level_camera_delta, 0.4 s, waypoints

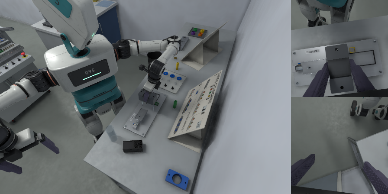R -446 604 187, 0 100 0, 85 0 53, 128. L -16 733 604, -21 97 11, 47 0 89, 51. Base. Camera 872, -3 77 63, 100 4 0

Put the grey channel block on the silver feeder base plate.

R500500500 L500538500500500500490 B500500500
